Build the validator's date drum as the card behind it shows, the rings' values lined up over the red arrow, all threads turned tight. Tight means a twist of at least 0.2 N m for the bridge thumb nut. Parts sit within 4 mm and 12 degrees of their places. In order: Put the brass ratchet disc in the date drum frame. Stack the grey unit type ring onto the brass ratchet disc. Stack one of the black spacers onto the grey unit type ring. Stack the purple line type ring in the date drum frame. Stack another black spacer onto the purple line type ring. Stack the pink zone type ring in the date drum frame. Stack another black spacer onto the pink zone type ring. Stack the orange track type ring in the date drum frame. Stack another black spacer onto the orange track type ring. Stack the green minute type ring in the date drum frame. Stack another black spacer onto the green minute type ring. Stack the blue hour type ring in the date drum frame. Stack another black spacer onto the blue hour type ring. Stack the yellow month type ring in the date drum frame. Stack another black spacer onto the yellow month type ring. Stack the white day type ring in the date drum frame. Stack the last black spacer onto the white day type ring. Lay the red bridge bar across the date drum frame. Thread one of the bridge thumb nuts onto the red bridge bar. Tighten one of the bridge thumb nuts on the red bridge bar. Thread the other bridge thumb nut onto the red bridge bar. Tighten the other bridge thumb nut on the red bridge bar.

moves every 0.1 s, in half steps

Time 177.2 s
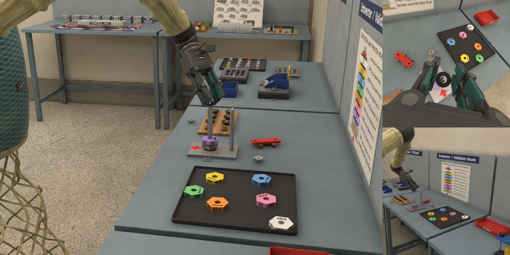C521 R514603575538574445418500443035e449498513

R500532500e512520500
R500538498e512522504
R498548500e514526508
R498562502e518534512
R498572502e520540514
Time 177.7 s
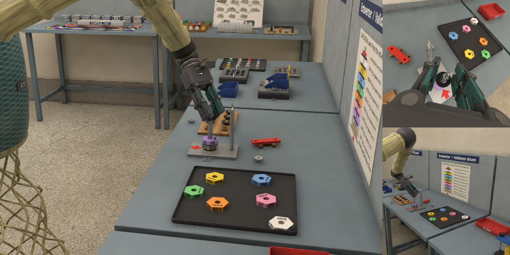C521 R514616575538574445418500443035e453505515

R498574500e520544514
R498568500e518540512
R498548500e514530508
R498526500502500502512
R498510500
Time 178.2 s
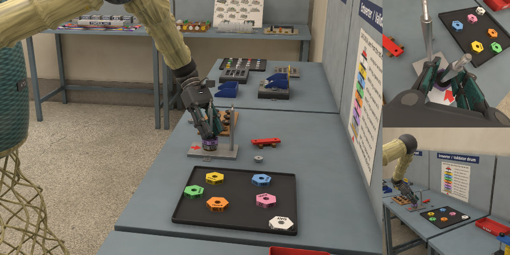C521 R514630575538574445418500443035e457514518

R498502500500500500500
hold
hold
hold
hold
R500490502
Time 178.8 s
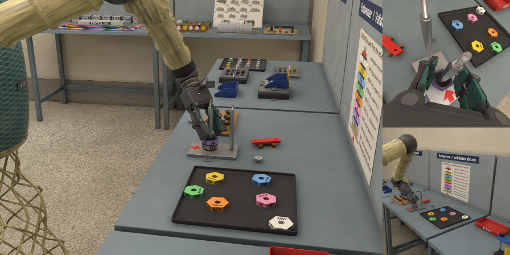C521 R514630574538574445418500443047e457515518

R500474502
R500444500e486468488
R500416498e478454480
R502404492500506500500e474448479
R506408482500512500506e476454478
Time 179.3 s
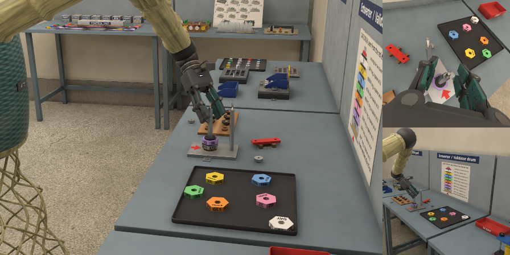C521 R514613574538574445417500444047e452505514

R515428456500528500500e484470476
R523448432500544500510e493490474
R530470415498552500500e501508472
R536490409498550502500e507520472
R544510405500542500500e511528468
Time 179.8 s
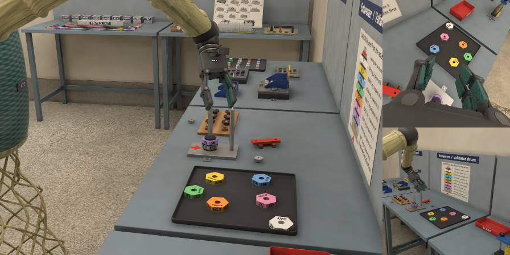C521 R520601556514575435402500479057e451503507

R552526405500532500500e515538468
R556542407498522500500e517546470
R558554411498512500503e517550472
R554560411498508498500e515550470
R550560409500508498500e513548468
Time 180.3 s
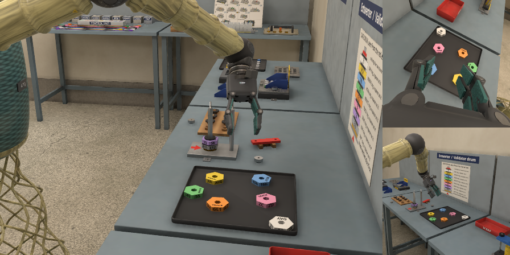C521 R535613531500574433400499499060e456516498

R542562405500508498500e513550466
R536564405500510498500e511550466
R528562407500510500500e507548466
R522556416500508500500e505544468
R513546430500508498500e503536472
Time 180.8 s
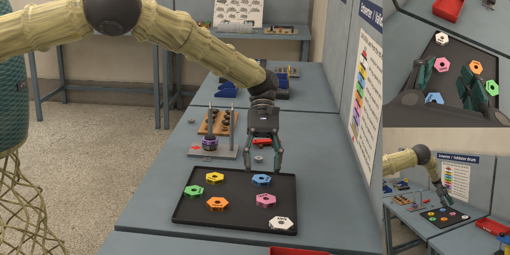C521 R544629505493574434400499509060e458529489

R509532450500506498500e502524480
R503518472e504514492
R502506488e500504494
hold
R500500500
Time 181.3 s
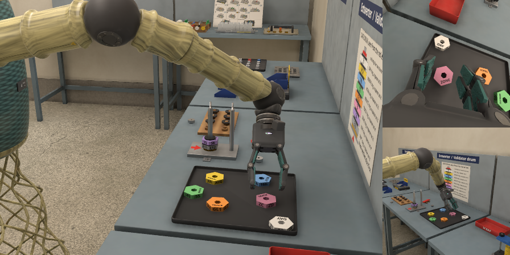C521 R546634497492575434401500512060e458533486

R500500500
hold
hold
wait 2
R498498502
hold
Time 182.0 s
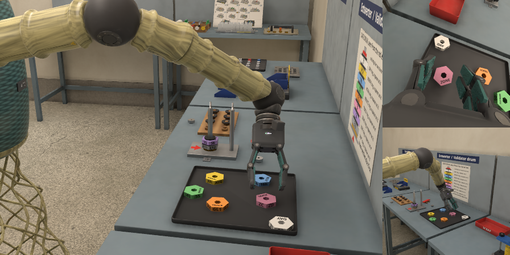C521 R546634498492575434401500511060e458533486

hold
hold
R500506494500502500500
R498512486
R498518486500502500500
R498520490500502500500
